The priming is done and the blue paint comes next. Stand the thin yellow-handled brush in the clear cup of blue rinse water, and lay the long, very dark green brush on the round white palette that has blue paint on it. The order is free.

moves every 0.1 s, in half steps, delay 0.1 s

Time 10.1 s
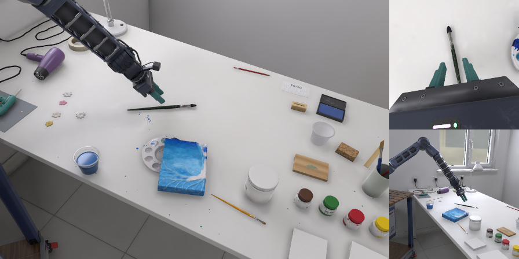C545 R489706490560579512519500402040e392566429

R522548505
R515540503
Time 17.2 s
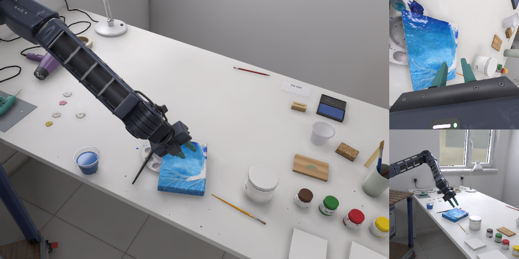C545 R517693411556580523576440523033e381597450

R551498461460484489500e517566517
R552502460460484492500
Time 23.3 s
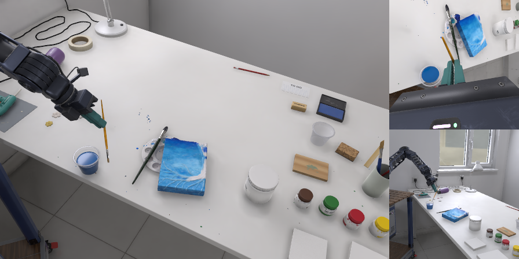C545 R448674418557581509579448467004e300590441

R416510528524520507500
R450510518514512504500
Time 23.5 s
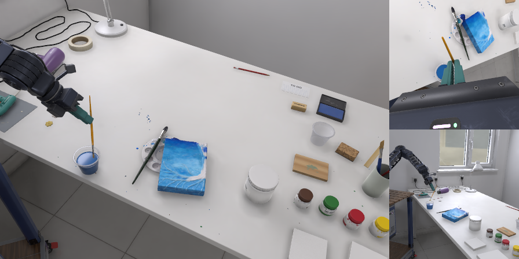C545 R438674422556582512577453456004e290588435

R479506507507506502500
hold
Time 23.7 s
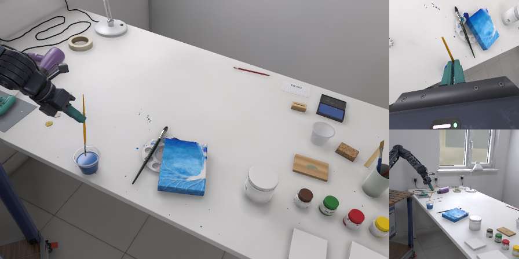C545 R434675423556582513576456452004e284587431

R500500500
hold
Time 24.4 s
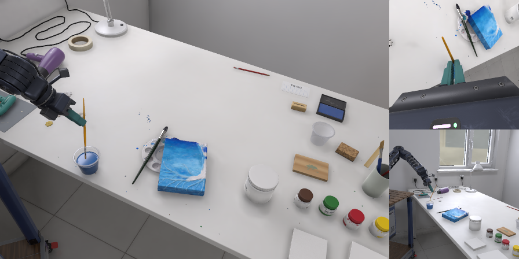C545 R434681423556582513575457451004e284590433

R500566500e508560532
R500560500
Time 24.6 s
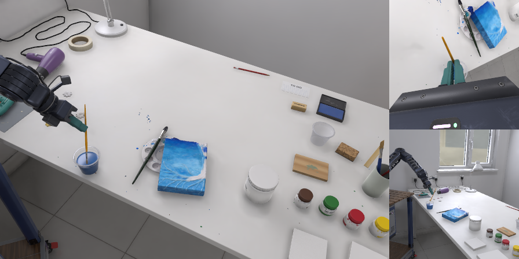C545 R434687423556582513575456451004e285595436

R500546500
R500534500
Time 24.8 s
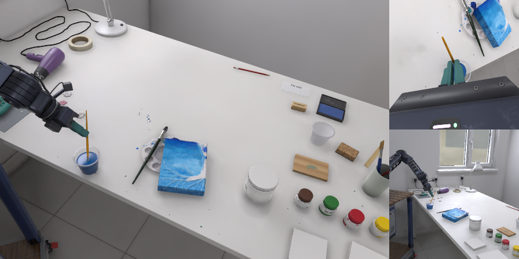C545 R434693423556582513575456451004e286600439

R500518500
hold
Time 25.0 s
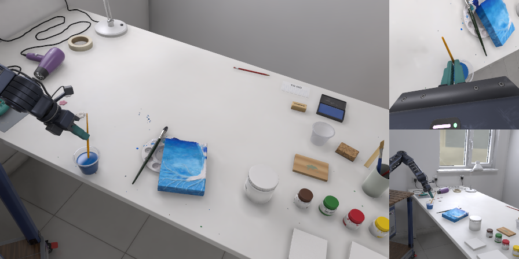C545 R434696423556582513576457451004e286603440

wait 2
R500498500500500500522
hold
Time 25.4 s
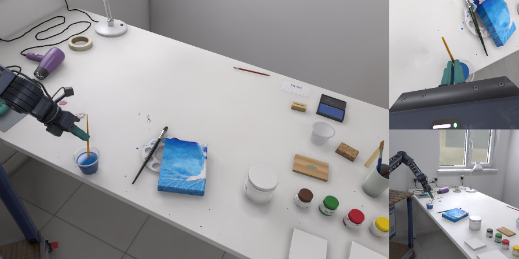C545 R434696423556582513576457451004e287604440

hold
hold
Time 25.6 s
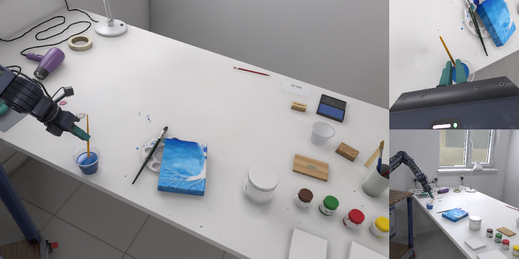C545 R434696423556582513576457451021e287603440

hold
hold
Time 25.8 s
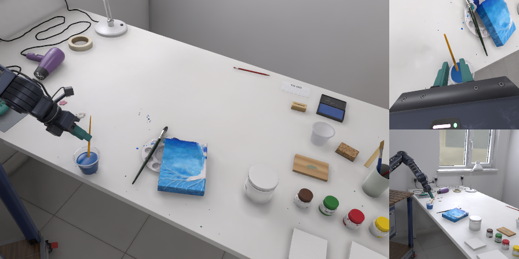C545 R434696423556582513576457451026e287603440

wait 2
R485476497e479482481
R470446491e462450457
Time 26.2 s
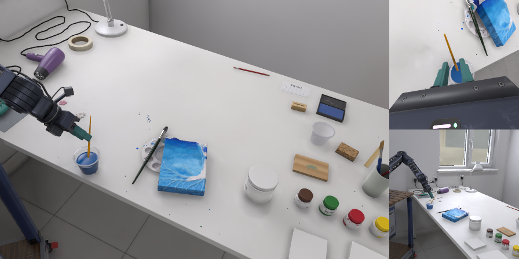C545 R434696423556582513576457451026e287603440

R461414491e451414431
R464396491e453396417
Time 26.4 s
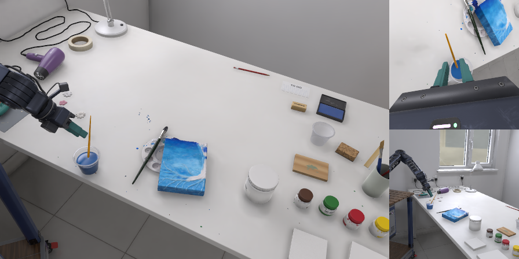C545 R430690422556582513576457451026e283600437

R469386494e453398412
R474384493e456418415
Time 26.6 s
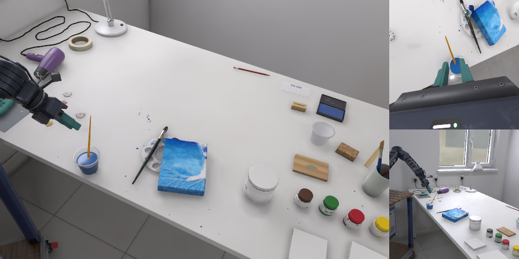C545 R427680422556582514576457451026e279590430

R482398494e461444431
R486418496e466468450
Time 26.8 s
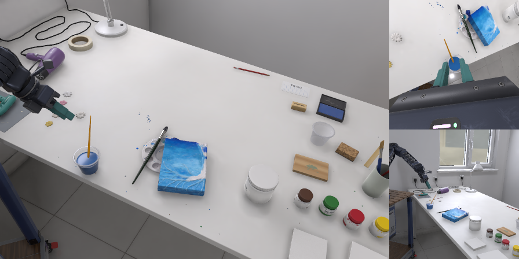C545 R425669421556582514576457451026e275582422

R493452498
hold
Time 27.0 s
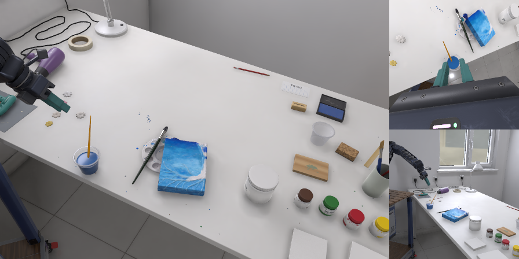C545 R423662421556582514576457451026e271578416

R500496500
hold
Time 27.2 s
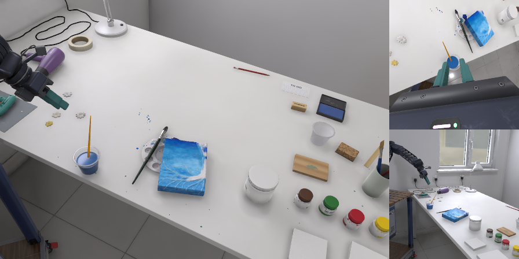C545 R423661421556582513576457451026e270577415

hold
hold
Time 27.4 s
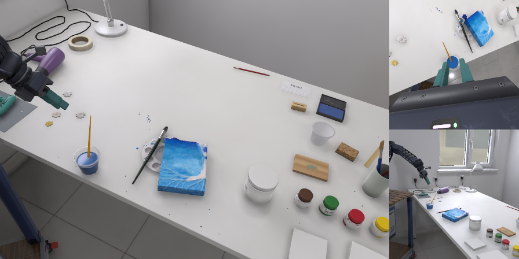C545 R423661421556582513576457451026e270577415

hold
hold
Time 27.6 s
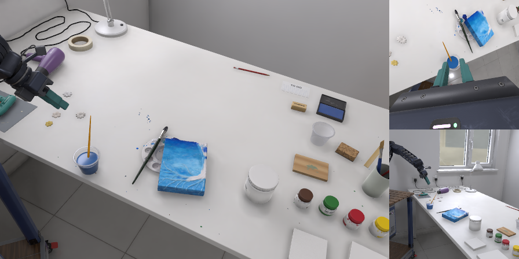C545 R423661421556582513576457451026e270578415

hold
hold
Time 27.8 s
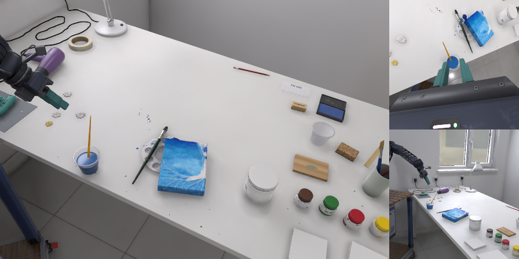C545 R423661421556582513576457451026e270578415

hold
hold
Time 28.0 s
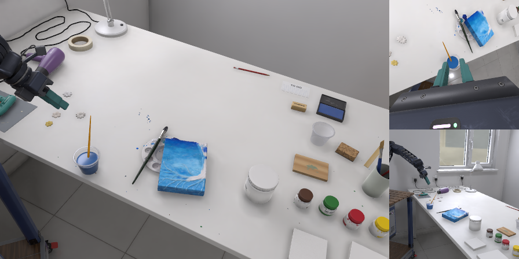C545 R423661421556582513576457451026e270578415

done
